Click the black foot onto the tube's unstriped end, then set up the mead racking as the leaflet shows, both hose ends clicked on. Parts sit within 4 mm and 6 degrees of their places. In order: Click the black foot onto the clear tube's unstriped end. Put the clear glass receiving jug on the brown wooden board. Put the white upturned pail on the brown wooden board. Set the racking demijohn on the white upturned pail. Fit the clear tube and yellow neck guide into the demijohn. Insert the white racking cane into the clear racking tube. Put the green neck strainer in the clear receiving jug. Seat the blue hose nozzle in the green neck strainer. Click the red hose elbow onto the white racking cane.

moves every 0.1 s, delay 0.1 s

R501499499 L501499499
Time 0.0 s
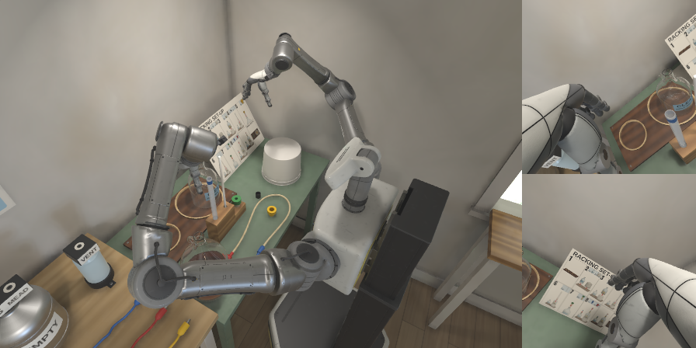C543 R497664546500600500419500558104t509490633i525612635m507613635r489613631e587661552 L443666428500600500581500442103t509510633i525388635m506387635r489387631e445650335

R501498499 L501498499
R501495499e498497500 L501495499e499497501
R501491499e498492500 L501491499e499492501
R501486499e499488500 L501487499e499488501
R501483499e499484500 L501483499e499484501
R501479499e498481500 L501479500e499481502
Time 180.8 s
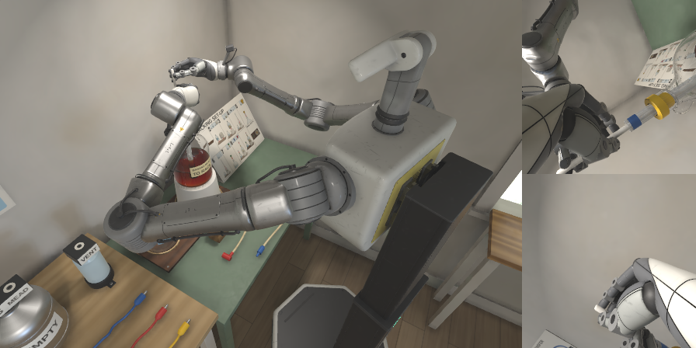C543 R430613501429500430430500571004t517539634i525559635m507559635r489561632e559660510 L429631499444524579417485446003t517461634i526439636m506442634r488445629e430639363

Rr500504500
Rr500504500
Rr500504500
Rr500505500
hold
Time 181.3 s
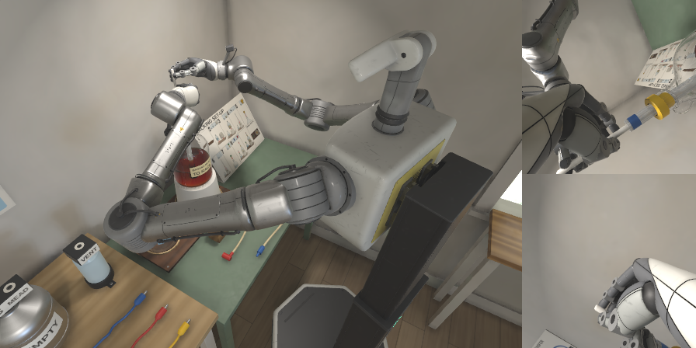C543 R430613501429500430430500571004t517539634i525559635m507559635r490567632e559660510 L429631499444524579417485446003t517461634i526439636m506442634r488445629e430639363

hold
Lt502492497i499504498m500502499r500499501
Lt500499500i500501500m500501500r500501500
Lt500501500i500499500m500499500r500499500
hold
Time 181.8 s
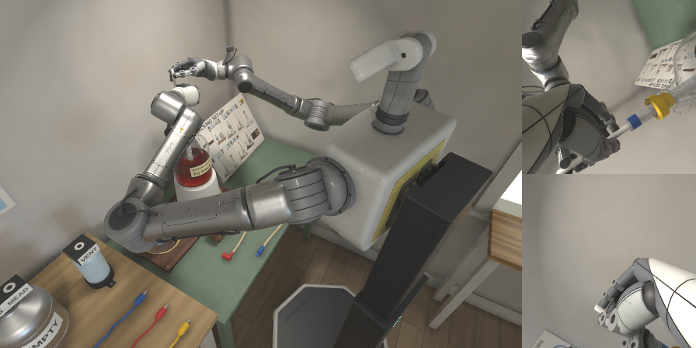C543 R430613501429500430430500571004t517539634i525559635m507559635r490570632e559660510 L430631499444524579417485446005t517462634i526438636m506442634r488445629e430639363

Lt500500499i500499500m500499500r500499499
Lt500501500i500499500m500498500r500498500
Lt499504500i500494500m500495500r500495500
Lt499509500i499491499m500490500r500488502
Lt498511500i499489500m500487501r500485502
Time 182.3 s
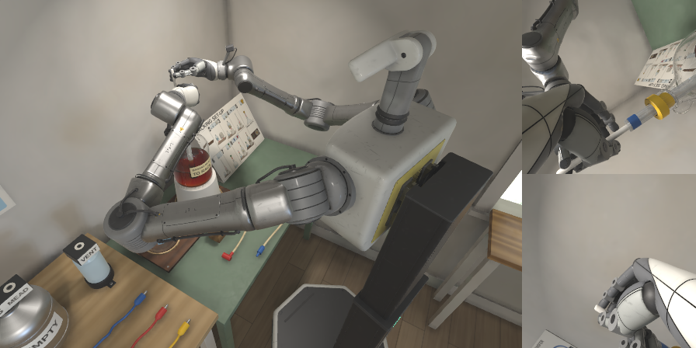C543 R430613501429500430430500571004t517539634i525559635m507559635r490570632e559660510 L429631499444524579417485446013t516465634i526434636m506438634r488440629e430639363

Lt498511500i499489500m500486501r501486502
Lt498511500i500490500m500487500r501486501
Lt498511500i500490500m500488500r500487500
Lt498511500i500489500m500489500r500487500
Lt499509500i500491500m500491500r500490500
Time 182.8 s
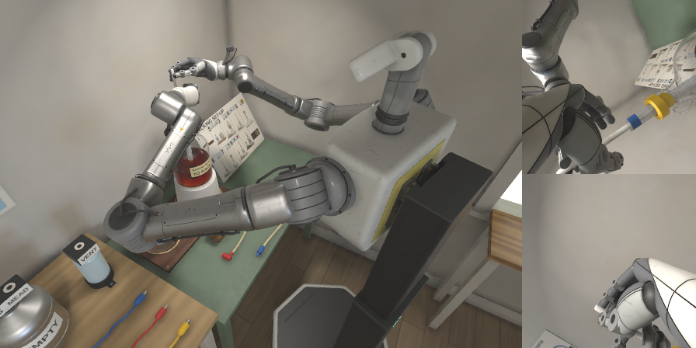C543 R430613501429500430430500571004t517539634i525559635m507559635r490570632e559660510 L429631499444524579417485446049t513483634i525417635m506417635r489417631e430639363

Lt499505500i500494500
hold
hold
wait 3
L506497495
L512495487
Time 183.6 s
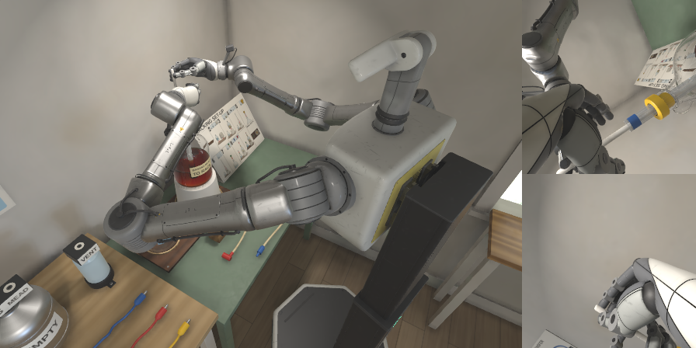C543 R430613501429500430430500571004t517539634i525559635m507559635r490570632e559660510 L430631498444524579417485446063t512489634i525409635m506409635r489409631e430639363

L519495477499499499500
L525499471498498497500
L527511475496496493500
L524529486493494489500
L520541496491493487500
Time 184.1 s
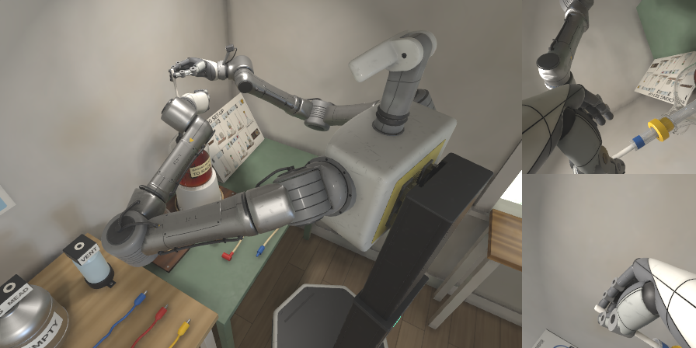C543 R430613500429500430430500571004t517539634i525559635m507559635r490570632e559660510 L440634487442531576419489443063t512489634i525409635m506409635r489409631e431641356

L517546500491492486500
R502503500 L517546501491492486500
R502510499 L517545500491492486500
R503517499e505506499 L517544499491492486500
R503522499e507508499 L517546499490491486500
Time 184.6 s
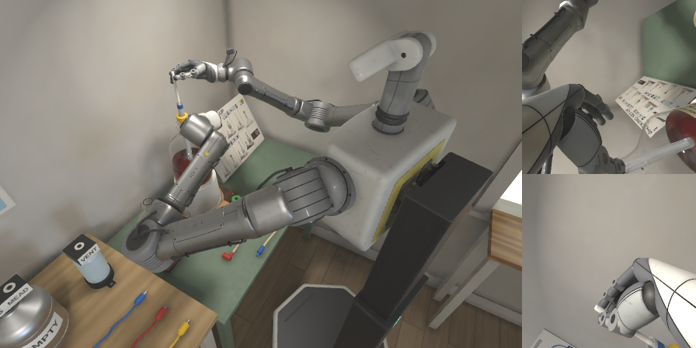C543 R430616501429500430430500571004t517539634i525559635m507559635r490570632e560662510 L448659486444557560426499432063t512489634i525409635m506409635r489409631e436656361

R502523500 L517546500490491486500
R502524501 L517546501491492485500
R502521500 L516546501491492485500e517526510
R502518499 L516545500491492486500e518526510
R502511499 L516545500491492486500
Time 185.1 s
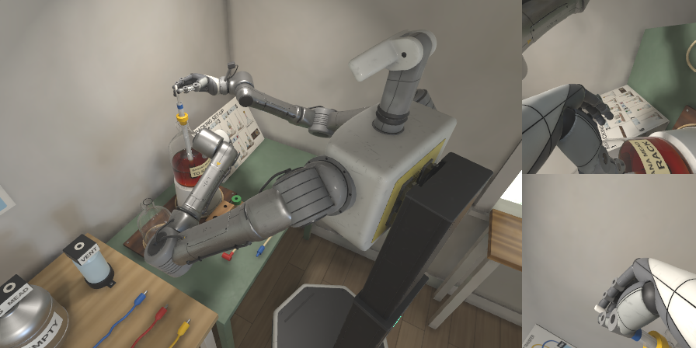C543 R430628501429500430430500571004t517539634i525559635m507559635r490570632e563667508 L457685485455580540438505421063t512489634i525409635m506409635r489409631e444670365

R502508499 L515546500491492486500
R502504500 L515546500491492486500
L515546500491492486500
L515547500491492486500
L515546501491492486500
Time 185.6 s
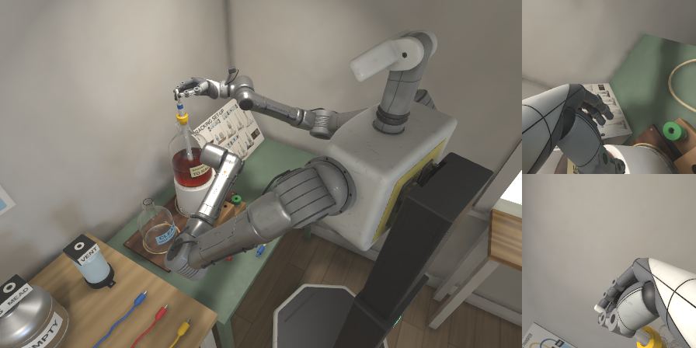C543 R430631501429500430430500571004t517539634i525559635m507559635r490570632e564669507 L465711485474595520452505412063t512489634i525409635m506409635r489409631e453681369

L514546500491492486500
L514547500491492486500
L512542500492493488500
L510531500494494491500
L507519499497496494500
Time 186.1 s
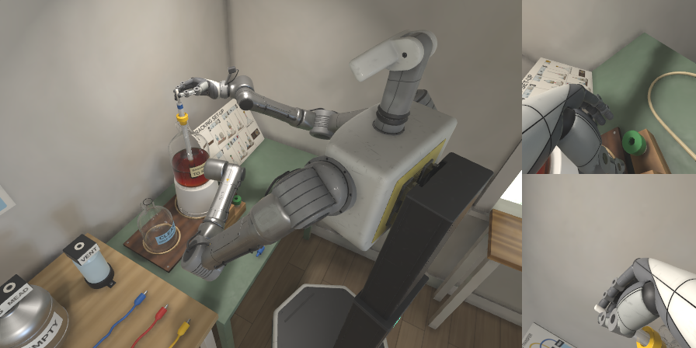C543 R430631501429500430430500571004t517539634i525559635m507559635r490570632e564669508 L472736484497600502466500406063t512489634i525409635m506409635r489409631e462689373

L503508499
hold
R501500499
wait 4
L500499500
hold
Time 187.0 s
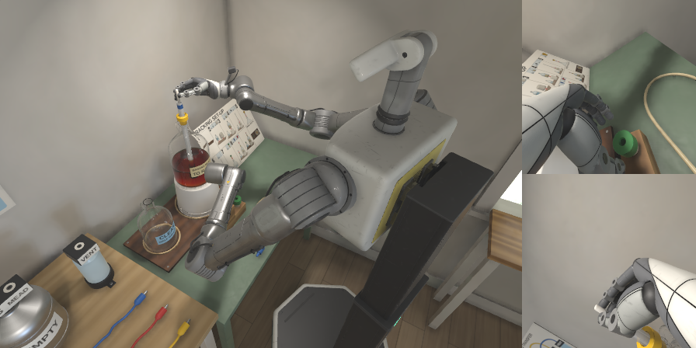C543 R430631501429500430430500571004t517539634i525559635m507559635r490570632e564669507 L474739484500600500468500405063t512489634i525409635m506409635r489409631e464691373

hold
hold
Rt502509497i499495498m500497498r500503500 L503510502t501495500i500503500m500503500r500504500
Rt500499500i500499500m500499500r500499500 L505520504t501493500i500505500m500505500r500505500
Ri500501500m500501500r500501500 L504525501500501501500i500505500r500505500
R503500501 L501523498t501496500i500505500m500505500r500505500
